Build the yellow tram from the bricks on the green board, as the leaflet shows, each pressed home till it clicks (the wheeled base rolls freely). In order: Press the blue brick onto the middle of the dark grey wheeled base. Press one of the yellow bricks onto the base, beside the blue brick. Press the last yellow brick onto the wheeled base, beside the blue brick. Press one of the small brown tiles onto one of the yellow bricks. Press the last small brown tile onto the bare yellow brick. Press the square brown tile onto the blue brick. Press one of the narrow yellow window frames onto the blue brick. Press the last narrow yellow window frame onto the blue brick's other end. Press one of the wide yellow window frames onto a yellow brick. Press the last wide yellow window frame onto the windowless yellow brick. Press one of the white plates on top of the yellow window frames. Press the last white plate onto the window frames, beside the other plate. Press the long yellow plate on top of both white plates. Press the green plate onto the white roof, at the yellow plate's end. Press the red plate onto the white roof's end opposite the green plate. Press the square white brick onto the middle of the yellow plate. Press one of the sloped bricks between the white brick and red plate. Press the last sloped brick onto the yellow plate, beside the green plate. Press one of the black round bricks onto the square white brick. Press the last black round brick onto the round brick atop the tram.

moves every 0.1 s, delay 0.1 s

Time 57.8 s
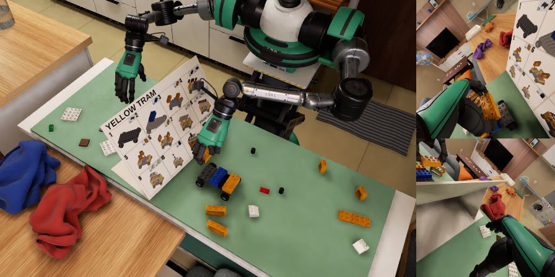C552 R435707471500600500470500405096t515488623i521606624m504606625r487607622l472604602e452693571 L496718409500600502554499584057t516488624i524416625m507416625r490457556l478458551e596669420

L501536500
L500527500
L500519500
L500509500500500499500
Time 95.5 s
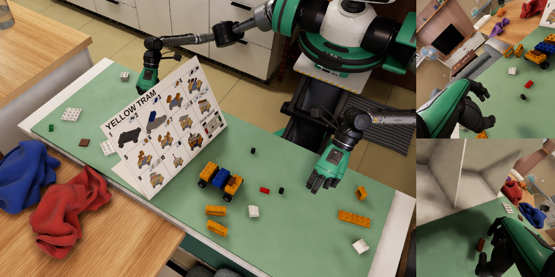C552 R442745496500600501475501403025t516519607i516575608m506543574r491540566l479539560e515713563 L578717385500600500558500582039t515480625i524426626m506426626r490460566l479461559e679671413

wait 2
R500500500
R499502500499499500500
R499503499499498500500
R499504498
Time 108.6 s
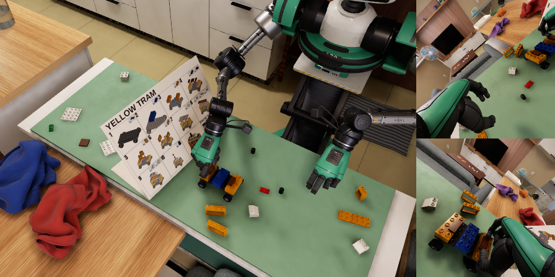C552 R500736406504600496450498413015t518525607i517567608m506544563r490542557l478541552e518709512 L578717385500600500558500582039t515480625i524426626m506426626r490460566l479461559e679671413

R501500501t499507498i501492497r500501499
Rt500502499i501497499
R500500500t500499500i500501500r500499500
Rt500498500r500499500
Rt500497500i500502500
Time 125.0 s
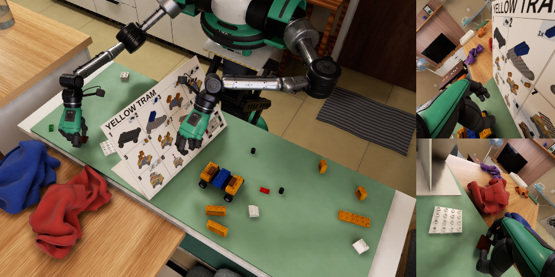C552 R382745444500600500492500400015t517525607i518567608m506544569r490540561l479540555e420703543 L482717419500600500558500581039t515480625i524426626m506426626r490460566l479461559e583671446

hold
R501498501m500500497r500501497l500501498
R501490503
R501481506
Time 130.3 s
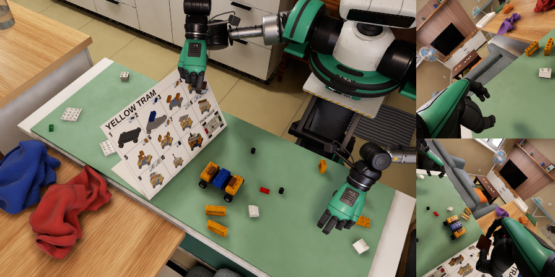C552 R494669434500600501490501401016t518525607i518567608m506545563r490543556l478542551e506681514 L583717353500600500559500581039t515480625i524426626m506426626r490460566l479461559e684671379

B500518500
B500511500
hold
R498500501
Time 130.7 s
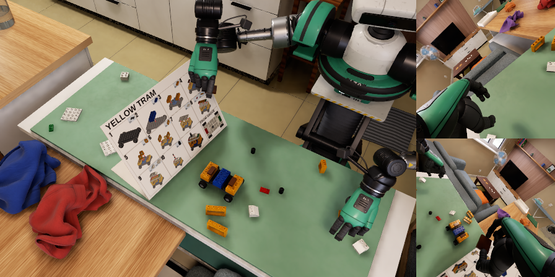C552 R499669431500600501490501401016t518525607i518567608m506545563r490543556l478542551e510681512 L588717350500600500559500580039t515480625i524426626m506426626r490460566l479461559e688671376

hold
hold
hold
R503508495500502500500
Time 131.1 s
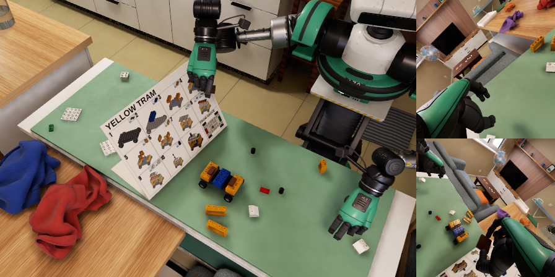C552 R498670431500600501490501401016t518525607i518567608m506545563r490543556l478542551e510681511 L587717350500600500559500580039t515480625i524426626m506426626r490460566l479461559e688671377

R503518490501504500500
R504528485501506500500
R506535481501508500500
R508541478502509500500
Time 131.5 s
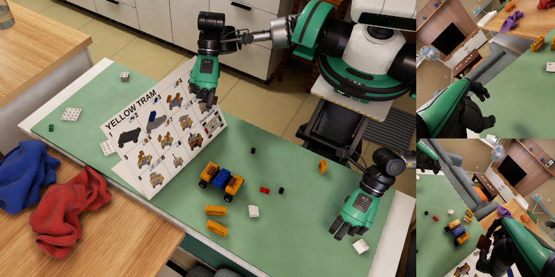C552 R500681425501600502481502402016t518525607i518567608m506545563r490543556l478542551e511686512 L587717350500600500559500580039t515480625i524426626m506426626r490460566l479461559e688671377

R508543476502510500500
R508544475501510500500
R508544476501510500500
R508543476501510500500
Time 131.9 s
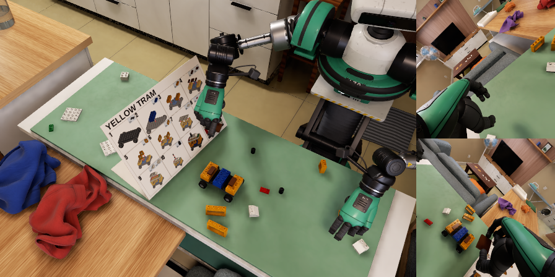C552 R504700415502600505467505406016t518525607i518567608m506545563r490543556l478542551e513693509 L587717350500600500559500580039t515480625i524426626m506426626r490460566l479461559e688671377

R508543476501510500500
R508544477501509500500
R507544478501509499500
R506541482502509499500
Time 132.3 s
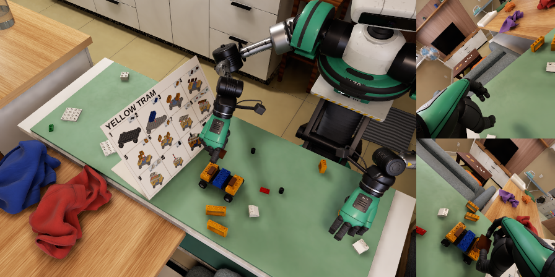C552 R507719405504600507454508412016t518525607i518567608m506545563r490543556l478542551e516700502 L587717350500600500559500580039t515480625i524426626m506426626r490460566l479461559e688671377

R505536486501508500500
R503528492500505500500
R501520497500502500500
R500510499500501501500
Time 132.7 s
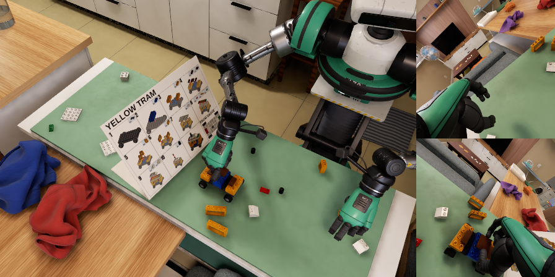C552 R508732401505600508447509416016t518525607i518567608m506545563r490543556l478542551e519705500 L587717350500600500559500580039t515480625i524426626m506426626r490460566l479461559e688671377

hold
hold
hold
R500500500499500499500
R499502500498499499500
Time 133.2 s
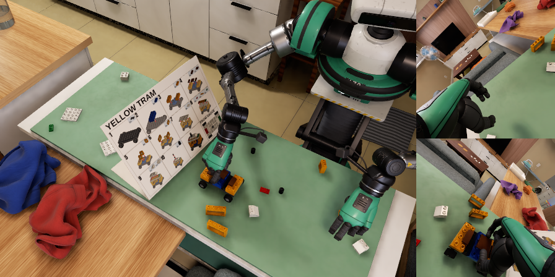C552 R509733400504600508447509416016t518525607i518567608m506545563r490543556l478542551e519705500 L587717350500600500559500580039t515480625i524426626m506426626r490460566l479461559e688671377

R499504499498499499500
R500504499
R500504500
hold
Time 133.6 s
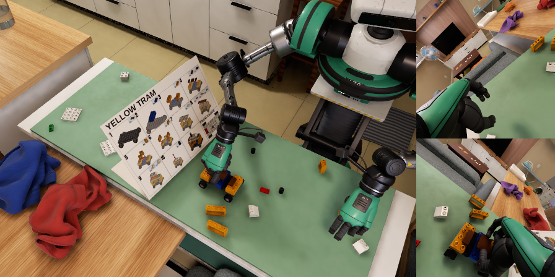C552 R508734400506600505447508415016t518525607i518567608m506545563r490543556l478542551e519706501 L587717350500600500559500580039t515480625i524426626m506426626r490460566l479461559e688671377

R500502501
R500502500
R500502500
R501502500
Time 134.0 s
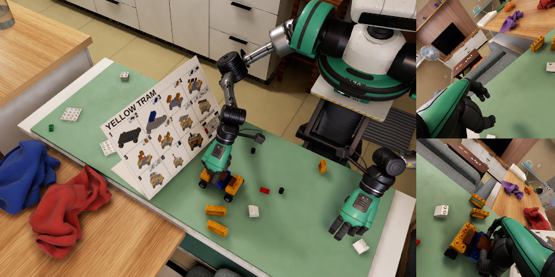C552 R508735400506600506447508415016t518525607i518567608m506545563r490543556l478542551e520706501 L587717350500600500559500580039t515480625i524426626m506426626r490460566l479461559e688671377

hold
R500501500
R500501500
R500502500
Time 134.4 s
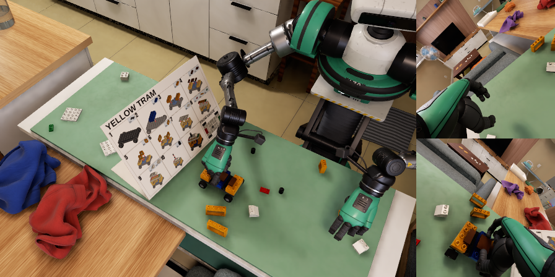C552 R508736400506600506447508415016t518525607i518567608m506545563r490543556l478542551e520707501 L587717350500600500559500580039t515480625i524426626m506426626r490460566l479461559e688671377

R500503500
R500500500
hold
hold
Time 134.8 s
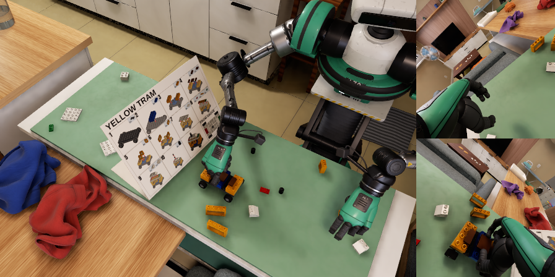C552 R509736400506600506447508415016t518525607i518567608m506545563r490543556l478542551e520707501 L588717350500600500559500580039t515480625i524426626m506426626r490460566l479461559e688671377

hold
hold
Rt502510496
R499499501
hold
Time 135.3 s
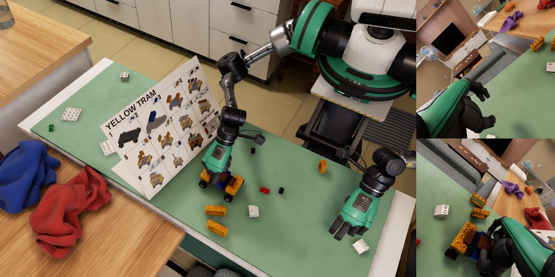C552 R508736400506600506447508415016t518525607i518567608m506545563r490543556l478542551e520707501 L587717350500600500559500580039t515480625i524426626m506426626r490460566l479461559e688671377

R500498500
R500498501
hold
R500501501
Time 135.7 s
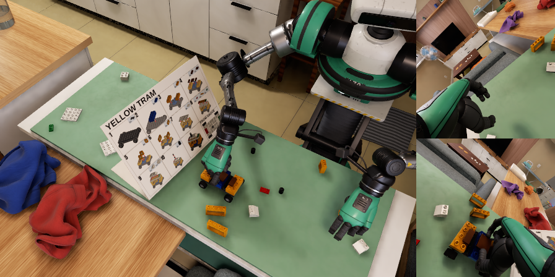C552 R508736400506600506447508415016t519525607i518567608m506545563r490543556l478542551e520706502 L587717350500600500559500580039t515480625i524426626m506426626r490460566l479461559e688671377

R500503501
R501503501
R501502502
R501502502
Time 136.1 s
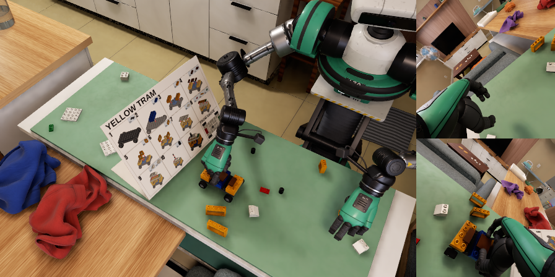C552 R508736401506600505447507415016t519526606i518567608m506545563r490543556l478542551e520707502 L587717350500600500559500580039t515480625i524426626m506426626r490460566l479461559e688671377

R501502502
R501502501
R500502500
hold
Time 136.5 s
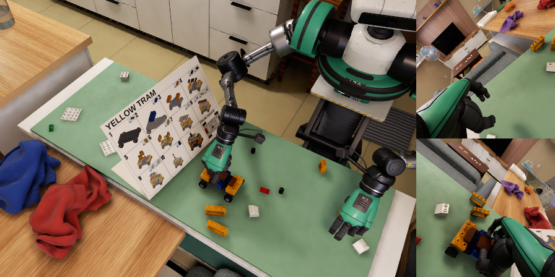C552 R509736401506600505447507415016t519526606i518568608m506545563r490543556l478542551e520707502 L587717350500600500559500580039t515480625i524426626m506426626r490460566l479461559e688671377

R500501500
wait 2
R500500500
R500499501t500507497i500492497
Rt500502499i500497499
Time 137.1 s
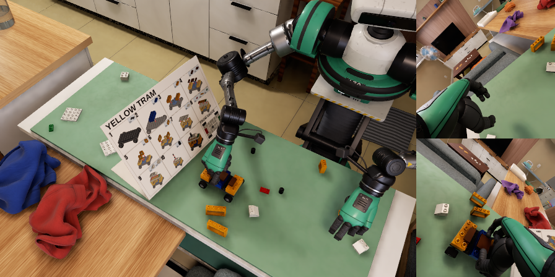C552 R508736401506600506448508415016t519526607i518568608m506545563r490543556l478542551e520707502 L587717350500600500559500580039t515480625i524426626m506426626r490460566l479461559e688671377

Rt500499500i500501500
R500499500t500498500
Rt500497500i500502500
Ri500502500
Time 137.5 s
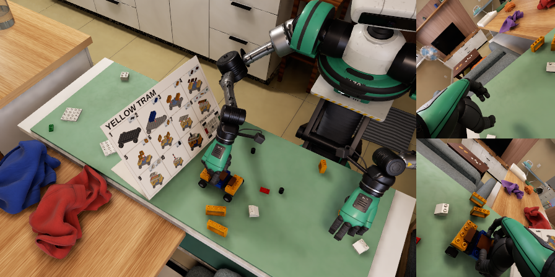C552 R508736401506600506447508415018t519524607i518569608m506545563r490543556l478542551e520707502 L587717350500600500559500580039t515480625i524426626m506426626r490460566l479461559e688671377

Ri500502500
Rt499500500m500499505r500499502l500499501
R500499500i499501500m500499506r500498506l501498505
R500496500m500500506r500498505l500499504
R500493500t499503500i499497500m500499508r500498508l501499507
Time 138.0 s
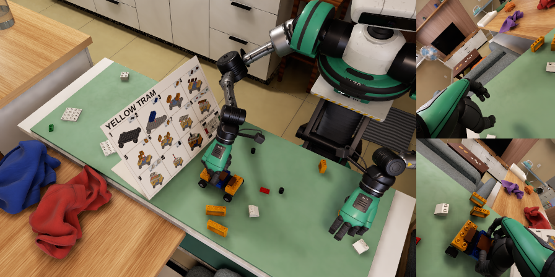C552 R508736401506600506447508415020t518523607i517571608m506544567r490541559l478540553e520706502 L587717350500600500559500580039t515480625i524426626m506426626r490460566l479461559e688671377

R500494500499500500500t499505500i500495500
R500497501499500501500t500505500i501495500l501499504
R500500501499500502500i501494500
R500500500498500502500i501495500
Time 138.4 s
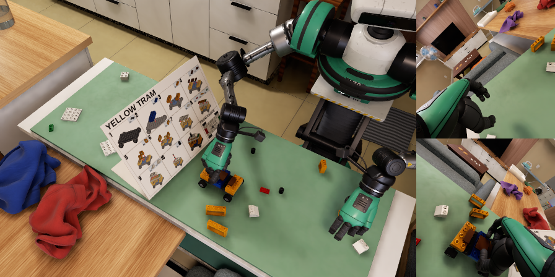C552 R508734401505600504447506415012t517527607i517566608m506543574r490540566l479539559e519706503 L587717350500600500559500580039t515480625i524426626m506426626r490460566l479461559e688671377

Rt500501500i500495500
R501500500498500501500t500502500i500495500
R501500500498500502500t500503500i500495500
R500500500499500502500t500504500i501494500
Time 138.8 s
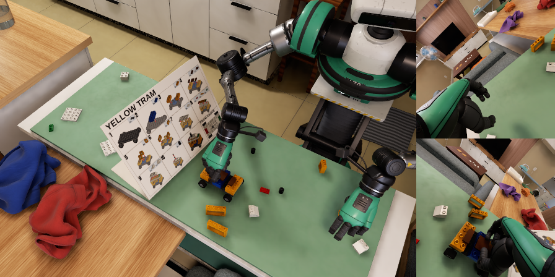C552 R508734401503600502447503415007t517529607i518560608m507543574r490540566l479539559e519707504 L587717350500600500559500580039t515480625i524426626m506426626r490460566l479461559e688671377

R500499500499500502500t500504500i501494500
R500500500t500504500i501494500
R500502500499500501500t500504499i500495499
R500503500i500497499
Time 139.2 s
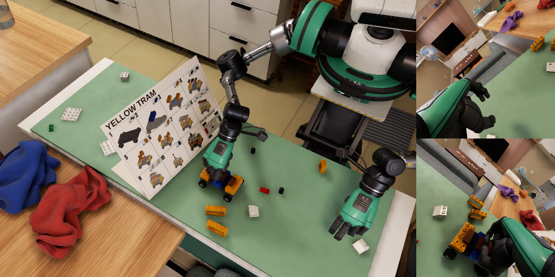C552 R508734401500600500447500415000t517534607i519553609m507543574r490540566l479539559e520707505 L587717350500600500559500580039t515480625i524426626m506426626r490460566l479461559e688671377

R500505501t500503500
R500507501t500503500
R500509501t500504500
R501511500t500504500
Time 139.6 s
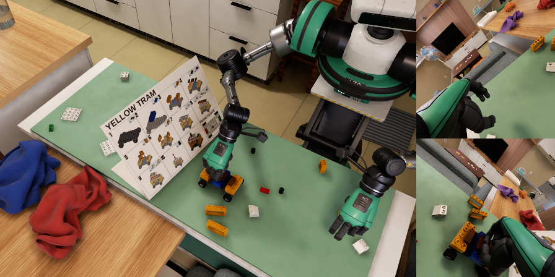C552 R508736401499600499447499415000t517538606i519551607m507543574r490540566l479539559e520707505 L588717350500600500559500580039t515480625i524426626m506426626r490460566l479461559e688671377

R500513500t500503501
R500514501t500503501
R499515501t500503501
R499514501
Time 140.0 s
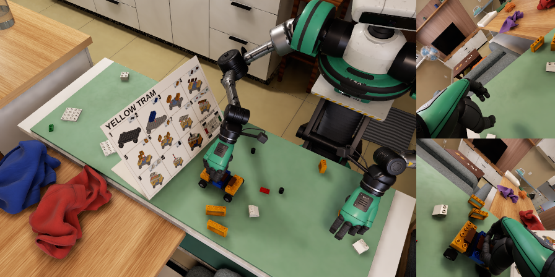C552 R508737401499600498447498415000t517540605i519551606m507543574r490540566l479539559e520708506 L588717350500600500559500580039t515480625i524426626m506426626r490460566l479461559e688671377

R499510501t500503501
R499507501
Rt501499500i500501501
R500507500t501503498i501497499m500500498r500501499l500500499
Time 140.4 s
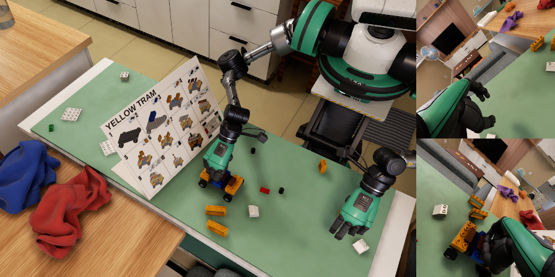C552 R508736401500600499447499415000t517541606i519551606m507543574r490540566l479539559e520708506 L588717350500600500559500580039t515480625i524426626m506426626r490460566l479461559e688671377

Rt501507496i501494497m500500497r500500497l500500497
Rt501508496i501493497m500500497l501500497
R500506501m500500497r500500497
Rm500500497r500500497l501501497
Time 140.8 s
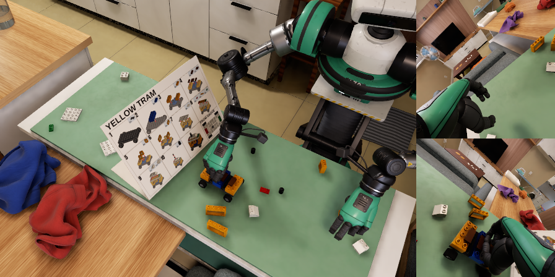C552 R508737401499600499447499415000t518540605i520551606m507543571r491540563l479539557e520708505 L588717350500600500559500580039t515480625i524426626m506426626r490460566l479461559e688671377

R500505501l500500498
R500502501t501505498i501497499m499500500r499500500l500500499
R500498501t500501500i499502501m500500502r500500502l500500502
R500494501t500497501i499506502m500501504l500500502
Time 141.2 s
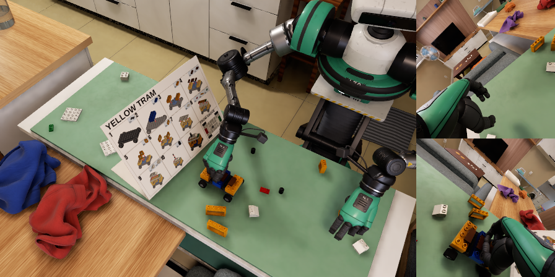C552 R508737401500600499447499415000t518541605i520551606m506543569r490540561l479539555e520708505 L588717350500600500559500580039t515480625i524426626m506426626r490460566l479461559e688671377

R500489500m500500505r500500502
R500486500t500497501m500500502r500500502l500500502
R500484500m500500502
R500482500r500500502l500500502
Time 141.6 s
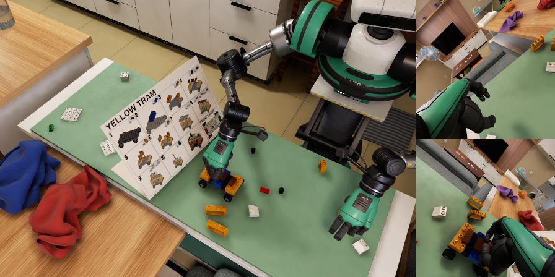C552 R508732401500600500447500415000t518538606i519557608m506544574r490540564l479539557e519706504 L587717350500600500559500580039t515480625i524426626m506426626r490460566l479461559e688671377

R500483500l500500502
R500490500r500500502
R500496500
hold
